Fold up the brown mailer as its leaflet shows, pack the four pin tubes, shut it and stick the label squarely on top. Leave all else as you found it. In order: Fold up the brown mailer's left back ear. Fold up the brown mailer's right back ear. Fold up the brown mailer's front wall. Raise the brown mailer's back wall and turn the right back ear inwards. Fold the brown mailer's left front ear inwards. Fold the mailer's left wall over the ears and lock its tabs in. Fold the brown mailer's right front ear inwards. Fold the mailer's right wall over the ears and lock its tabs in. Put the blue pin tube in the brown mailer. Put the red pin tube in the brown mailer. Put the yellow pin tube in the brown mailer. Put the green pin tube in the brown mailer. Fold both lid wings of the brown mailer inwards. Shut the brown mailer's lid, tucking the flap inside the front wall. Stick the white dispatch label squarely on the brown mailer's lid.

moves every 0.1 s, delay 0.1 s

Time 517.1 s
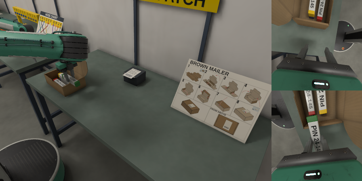C536 R398661498501600500567500574029e442574419 L330659560525594476432500427060e227591592

R451504541e486511563
R450504540
R453507537
R470519522
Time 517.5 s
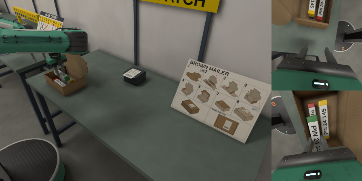C536 R377664516501600500567500574029e436579447 L330658560525594476432500427060e226591592

R490529506
R501529498
R502523497
R501517498e497507502
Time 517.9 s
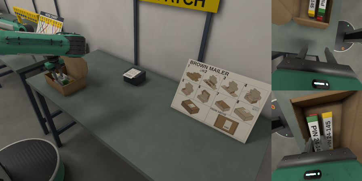C536 R372675520501600500567500574029e431588455 L330658560525594476432500427060e226591592

R500513499500500500514
R500505500500500500512
R500501498
hold
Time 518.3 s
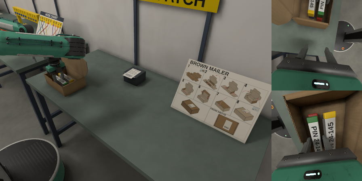C536 R372680520500600500567500574041e430590456 L330658560525594476432500427060e226591592

R501498498
R500490499
R500478499
R500463499
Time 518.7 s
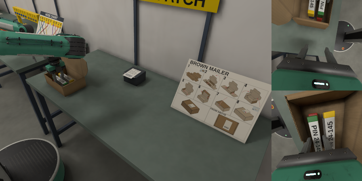C536 R372677520501600500567500574041e430589456 L330659560525594476432500427060e226591592

R502454496501500501506
R518462484504500505500e519478464
R536475470508500510511e525485432
R545482463511500512500e523489413
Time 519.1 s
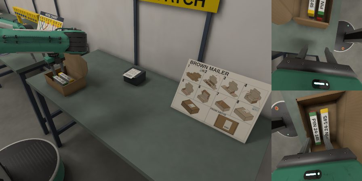C536 R377661516496600504567500574053e435581449 L329659561525594476432500427060e226591592

R546483462511500512506
R545482465511500512500
R546481469511500512500 L500497503499500499500
R549480475511500512500 L508482517495500494500
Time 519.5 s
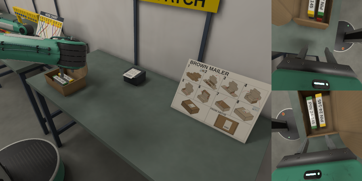C536 R398653501477595521567500574059e442576410 L330658560525594476432500427060e226591592

R552479483511500512500 L518467532490500490500
R553477494512499514500 L529463535487500487500
R550477508513499515500 L539467529486500485500
R534483530513500514500e503508514 L549475520487500486500
